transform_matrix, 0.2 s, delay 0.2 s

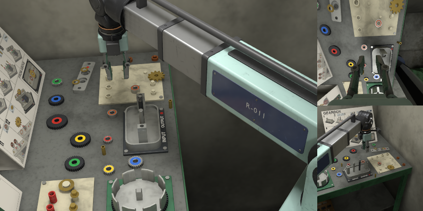R 717 -197 146, 4 -5 -100, -80 -61 0, 31. Base. Camera -43 654 934, 47 -63 -62, -83 -56 -5
matrix: 0.604 -0.796 0.041 0.717 -0.794 -0.605 -0.053 -0.197 0.067 0.000 -0.998 0.146; gripper: 0.031
base: 0.000 0.000 0.000

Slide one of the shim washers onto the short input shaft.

matrix: 0.596 -0.797 0.102 0.826 -0.786 -0.604 -0.128 -0.220 0.164 -0.004 -0.986 0.128
